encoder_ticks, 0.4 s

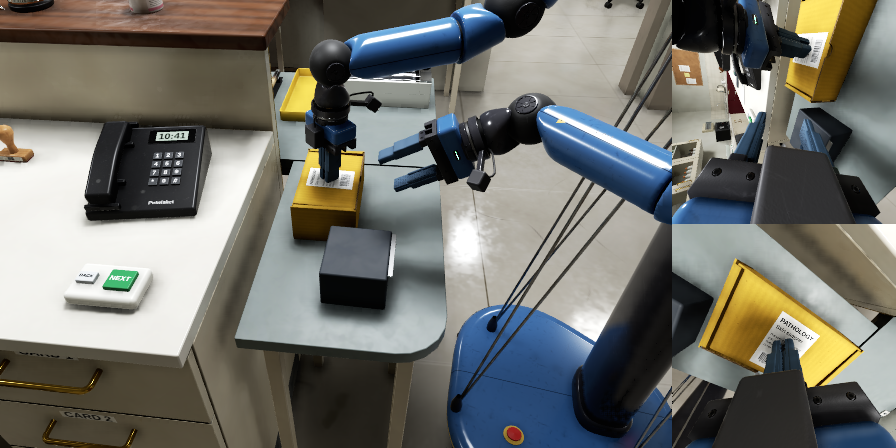R joints -28 32 53 -1 -83 -26, 559 36 92, 4 1 -100, 81 -59 3, 5. L joints -41 -26 115 -55 -55 -21, 420 119 181, 87 14 -47, -47 -7 -88, 50. Torso joints 786. Base. Camera 315 800 657, 22 -72 -66, -96 -28 -2
1730,2407,2654,2039,1108,1755,5,1585,1757,3354,1420,1426,1804,50,786,0,0,2048

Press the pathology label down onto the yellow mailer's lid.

1726,2374,2722,2040,1071,1759,8,1583,1756,3354,1416,1425,1808,87,786,0,0,2048
